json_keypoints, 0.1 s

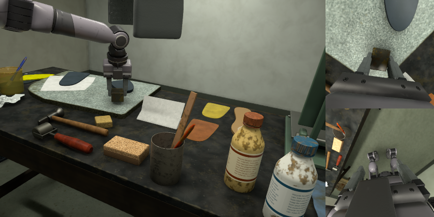R 342 3 352, 0 0 -100, 0 -100 0, 94. L 438 663 58, 3 25 -97, 99 -14 0, 45. Camera 293 -194 357, 33 86 -38, 94 -33 6
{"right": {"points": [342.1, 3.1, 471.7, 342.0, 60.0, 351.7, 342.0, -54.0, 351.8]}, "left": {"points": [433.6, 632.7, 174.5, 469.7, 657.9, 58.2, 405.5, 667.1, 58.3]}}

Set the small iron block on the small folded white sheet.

{"right": {"points": [341.4, 2.0, 472.0, 341.5, 59.0, 352.0, 341.5, -55.0, 351.9]}, "left": {"points": [442.3, 610.7, 201.2, 475.7, 634.8, 85.3, 422.5, 647.2, 85.4]}}
